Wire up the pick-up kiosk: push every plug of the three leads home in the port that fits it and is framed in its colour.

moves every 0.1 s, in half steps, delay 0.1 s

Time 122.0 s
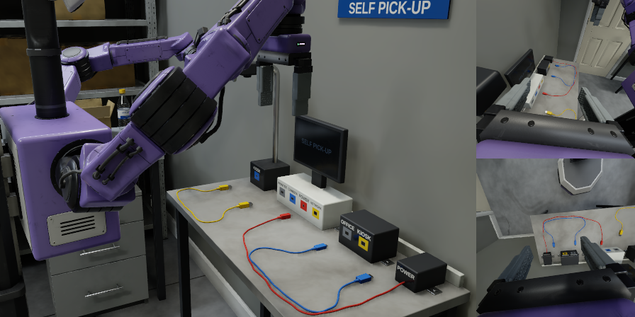C518 R520542456500600500448500585094e479530397 L488548587556539427418511443094e376538610

hold
B500500505
B500500517
B500500535
R500500504 L498500503 B500500552
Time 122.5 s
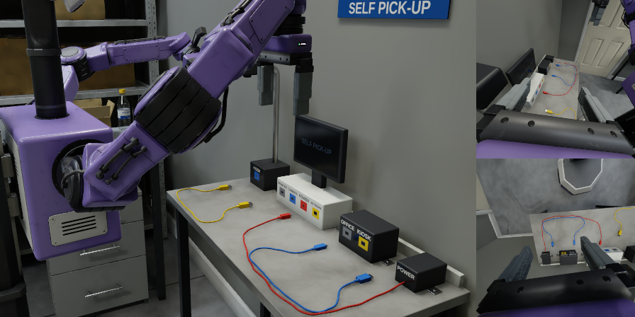C518 R521543459500600500446500584094e481530398 L486548589558540429420511441094e374538610

L496500507 B500500565
R499498506 L494500506 B500500573
B500500576
B500500573
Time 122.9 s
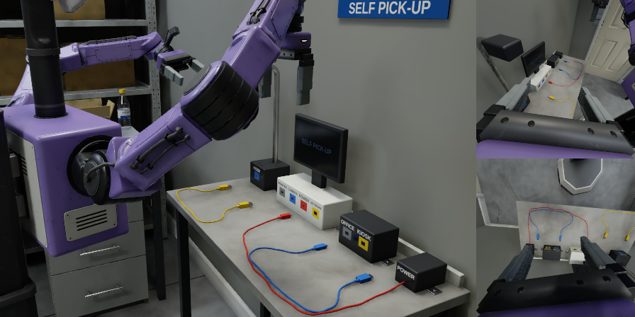C518 R523542484500600500432500573094e494530414 L465548605570539440432511428094e354539605

B500500566
L501500498 B500500554
B500500539
L504500498 B500500521
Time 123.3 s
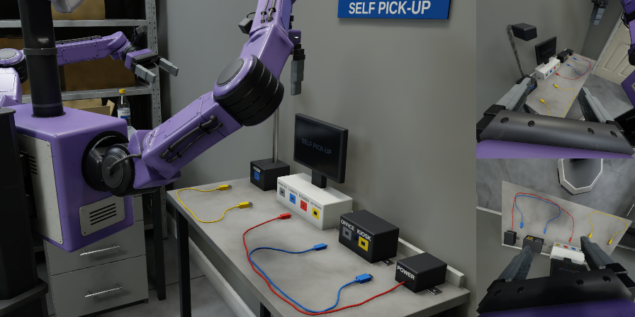C518 R521542507500600500420500560094e505530434 L442548616579539453445511417094e332539596

R502500497
R501502494 L505500496
hold
R499500497
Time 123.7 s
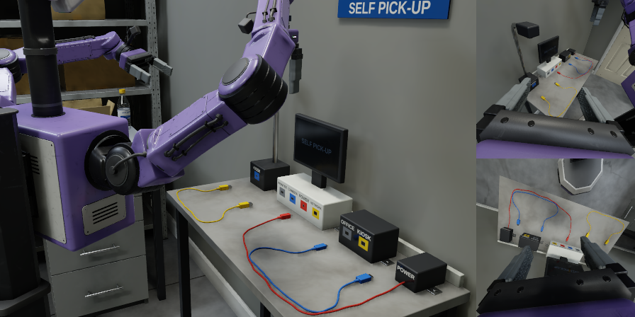C518 R520543509500600500419500558094e506530438 L440548616580539455447511416094e328539594

hold
hold
hold
R500500500500500500460
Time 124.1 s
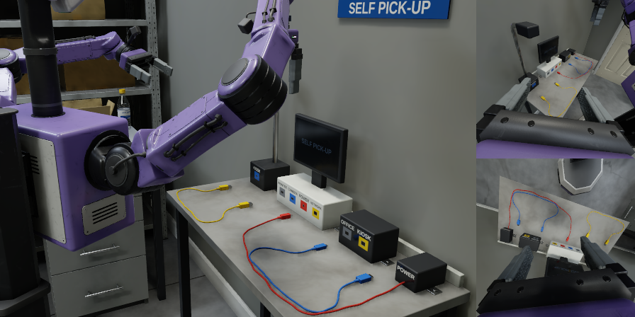C518 R520542509500600500419500558094e506530438 L440548616580539455447511416094e328539594

R500502500500498500460
R501506503498494499468
R502516508497484498500
R505528518494472494500
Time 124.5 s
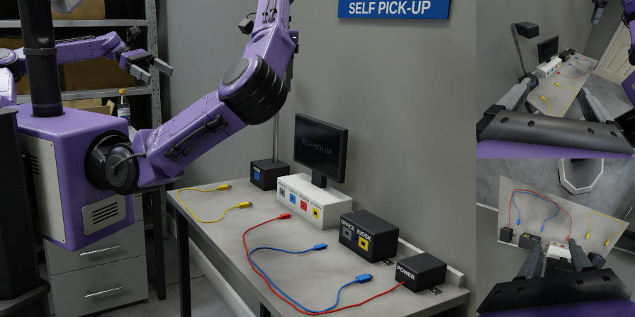C518 R520543509501600499417501556050e507531438 L440548616580539455447511416094e328539594

R508548529489454491500
R512568541484436488500e530526535
R515592552478416482500e532530544
R518608561475400480500e532534546
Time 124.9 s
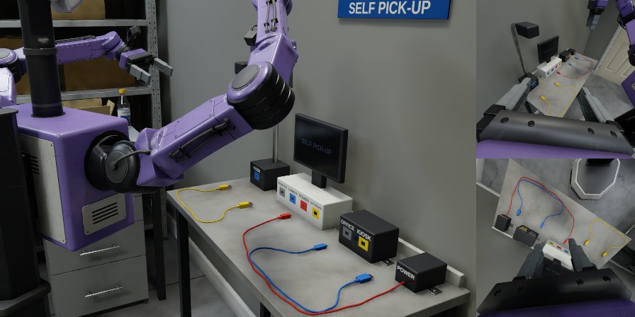C518 R522551514506600494406508534050e510533442 L440548616580539455447511416094e328539594

R519622568473388476500e532536546
R519628571472380477500e536548548
R519632571471378475500
R519634571470376476500
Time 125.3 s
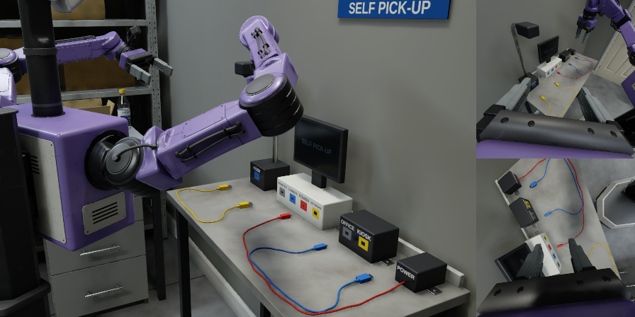C518 R525572526526596488409521465050e516541451 L440548616580539455447511416094e328538594

R521634572473378476500
R521634572472378477500
R521634572473378476500
R519632571473378476500e521598516
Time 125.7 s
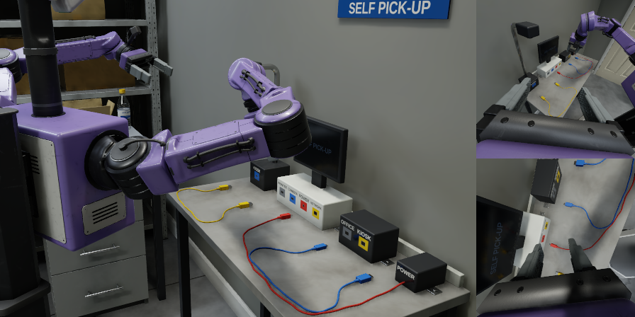C518 R529593537544590496454519413050e522555457 L440548616580539455447511416094e328538594

R517630567473382476500
R517624560476390478500
R514614549479406480500
R512598538485424483500
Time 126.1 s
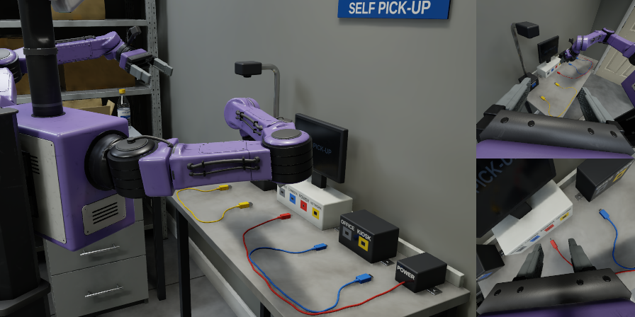C518 R532614547551585513514507401050e524568458 L440548616580539455447511416094e328538594

R507576526489446488500
R504556517493464493500
R502536508496480495500
R501520503498490499500
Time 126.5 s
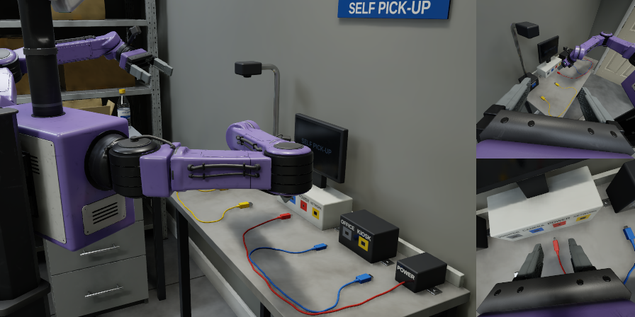C518 R533624550551583521539500408050e524572457 L440548616580539455447511416094e328538594

hold
R500502500
hold
hold
R501502503501500498477
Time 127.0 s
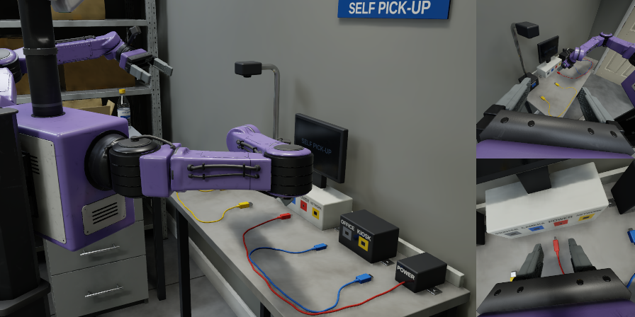C518 R533625551551583522540499408050e524572457 L440548616580539455447511416094e328538594

R499506506
R498516511
R498524515501500498500
R499530513e499516516
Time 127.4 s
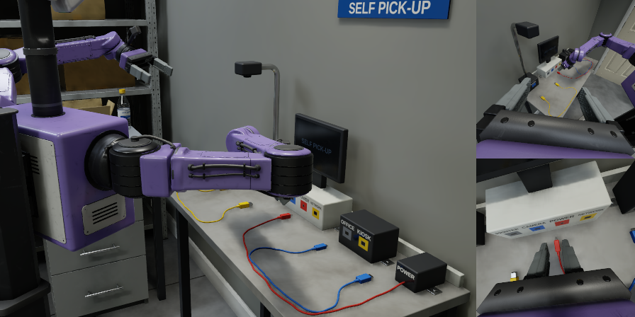C518 R533627552552583522540499408027e524572459 L440548616580539455447511416094e328538594

R498530511
R500526504
R501518503
R499510502
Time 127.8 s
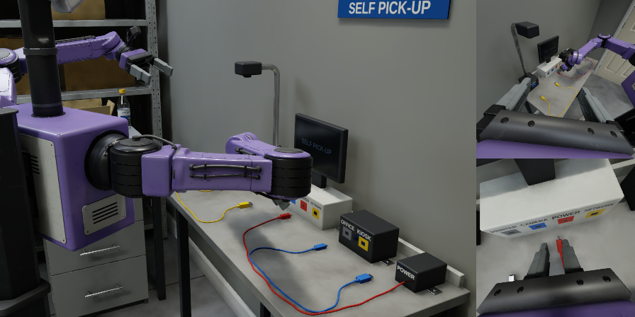C518 R532632553552582522540500408027e524575460 L440548616580539455447511416094e328538594

hold
hold
hold
R500500500500500500473
hold
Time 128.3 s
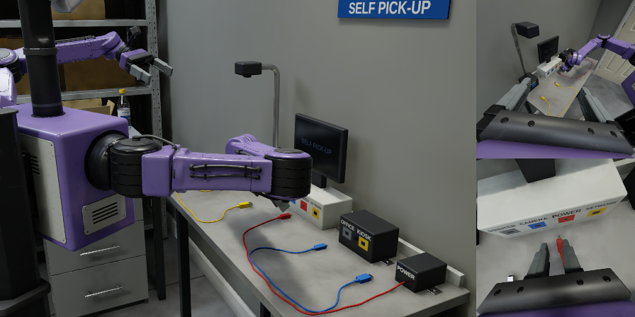C518 R532632553552582522540500408027e524575460 L440548616580539455447511416094e328538594

hold
hold
R500496500
R498490499
R501478494500498500500
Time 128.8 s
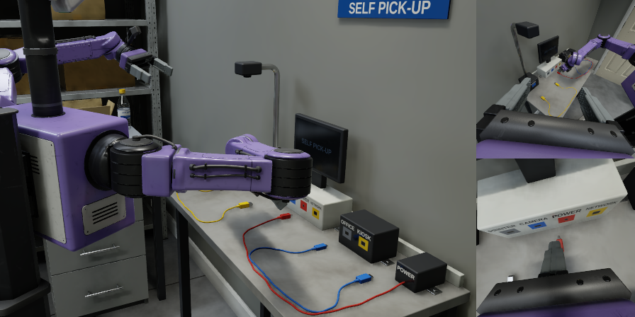C518 R532632553552582522540500408000e524575460 L440548616580539455447511416094e328538594

R507466485500496500500
R513460475500492500500
R516460470500492500500
R516468475500492500500
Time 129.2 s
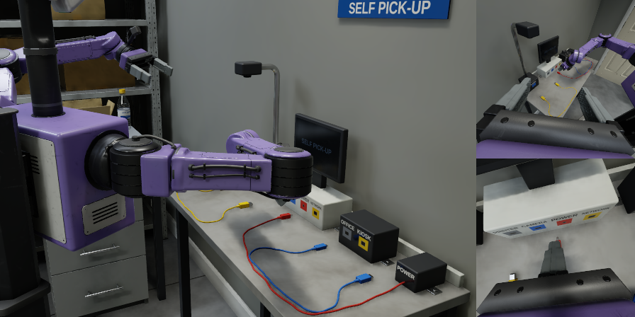C518 R533628552552582523542500409000e524573458 L440548616580539455447511416094e328538594

R517478485
R512490496
R509496501
hold
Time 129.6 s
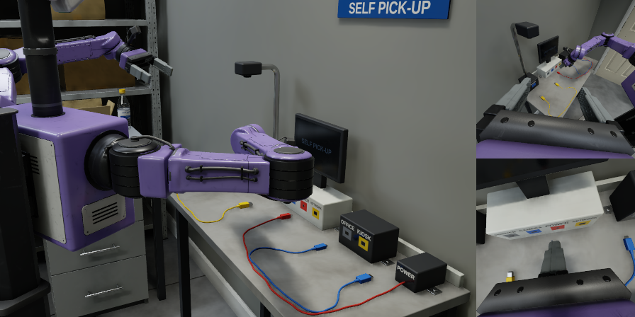C518 R536624549551582525545500411000e524572453 L440548616580539455447511416094e328538594

hold
hold
R498508503500502500527
R495518508500504500500
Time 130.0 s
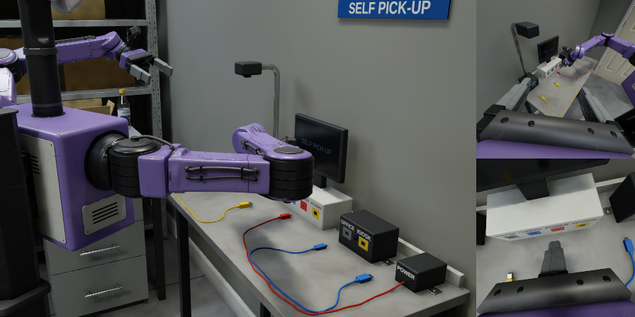C518 R536624549551582525545500411001e524572453 L440548616580539455447511416094e328538594

R490536515502508501500
R487552518501510503500e501520536
R488564516
R491568511499506502500
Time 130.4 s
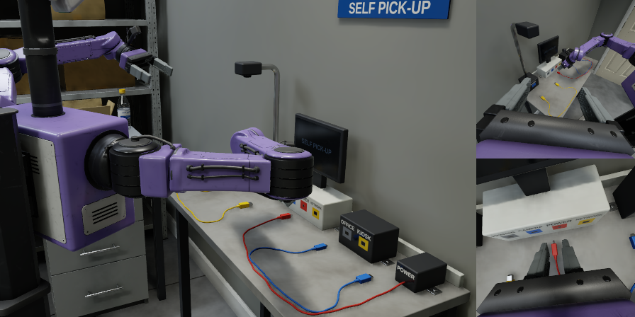C518 R535629551551583523541500409027e524574457 L440548616580539455447511416094e328538594

R497556505
R498542503
hold
R500510500
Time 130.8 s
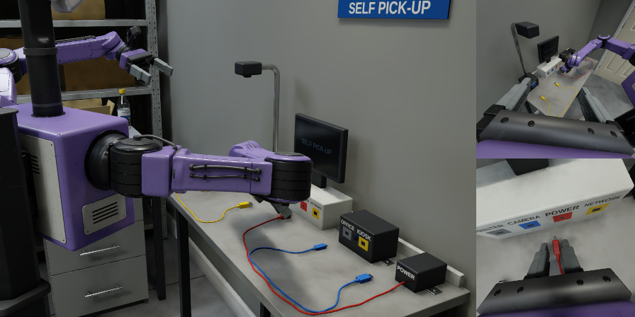C518 R534637552551583522539500408027e524576459 L440548616580539455447511416094e328538594

hold
hold
R498500499500500500473
hold
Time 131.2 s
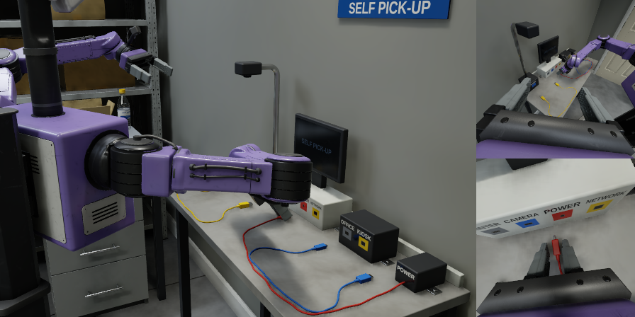C518 R534639552551583522539500408027e524576460 L440548616580539455447511416094e328538594

hold
R500500500
hold
R500494500
R501486498
R506472490500496500500
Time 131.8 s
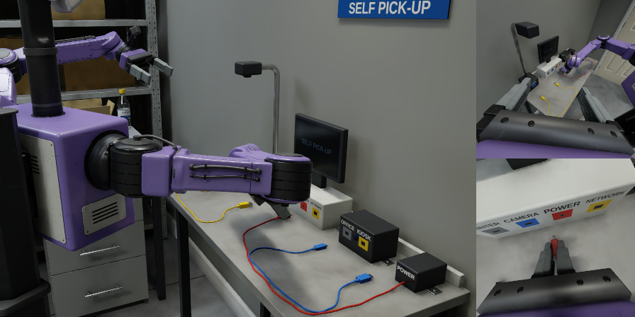C518 R534638552551583522539500408012e524576460 L440548616580539455447511416094e328538594

R510462480500494500500
R515458472500492500500
R515462472500492500500
R516474479
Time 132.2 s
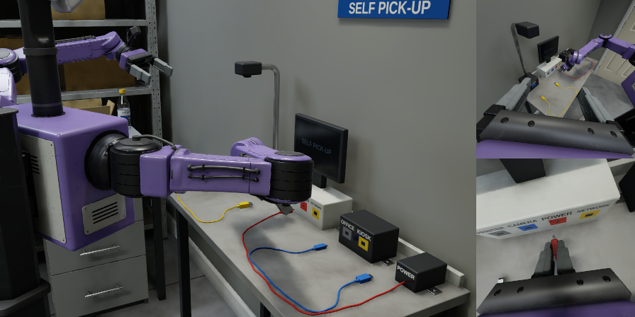C518 R535633549551583524542500409012e524575456 L440548616580539455447511416094e328538594

R514484490
R511494497
hold
hold
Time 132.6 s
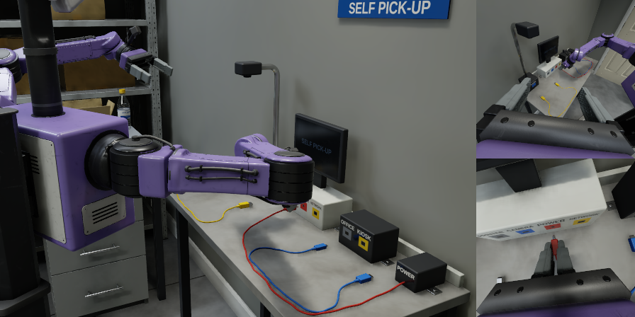C518 R538630547550583524544500410012e523573452 L440548616580539455447511416094e328538594

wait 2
R500500500
R502500501
R507500504502500501500
R513500506
R518500509
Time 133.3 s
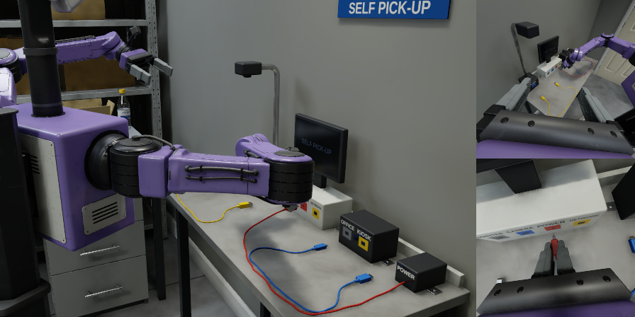C518 R538630548550583525544500410012e523573452 L440548616580539455447511416094e328538594

R521500511
R523500512
R525500513
R526500512e500508512
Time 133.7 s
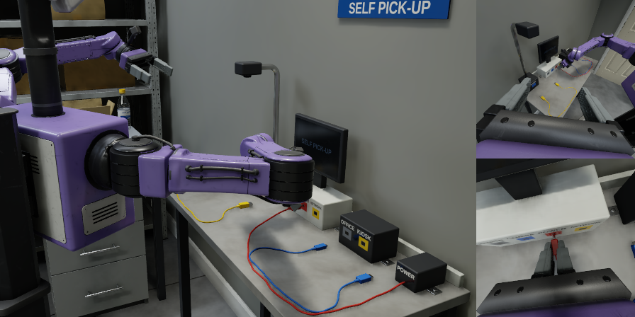C518 R541631549550583525544501410012e524573453 L440548616580539455447511416094e328538594

R529500514502500497500
R528502515
R528502515
hold
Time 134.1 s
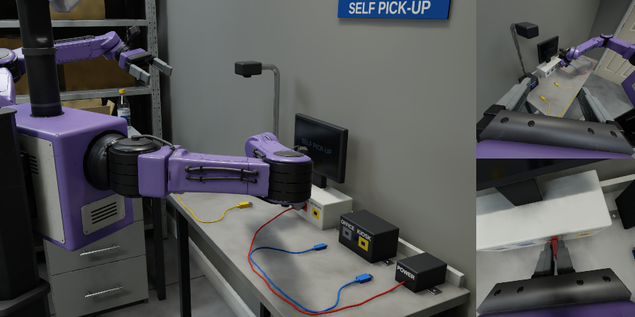C518 R543630550549583525544501410012e524574454 L439547616580539455447511416094e328538594

hold
R521502511
R515500507
R508500503502500497500
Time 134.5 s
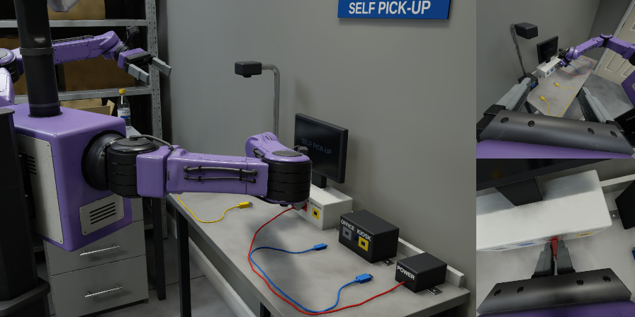C518 R543630550549584524544500410012e524574454 L439547615580539455447511416094e328538594

R502500501
R500500500501500498500
hold
hold
